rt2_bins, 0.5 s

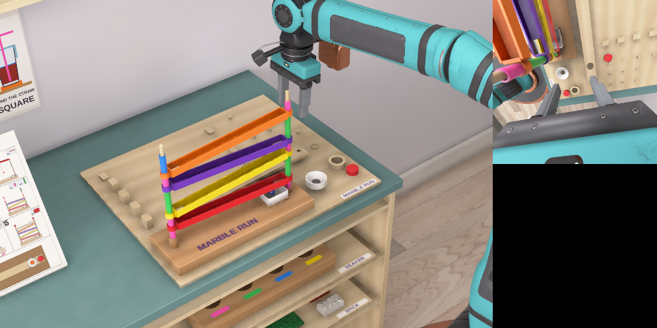R 572 74 212, 0 7 -100, 100 -4 -1, 56. Camera -530 1051 1209, 63 -48 -62, -63 -77 -4

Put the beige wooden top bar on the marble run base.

0 158 146 48 141 127 123 125
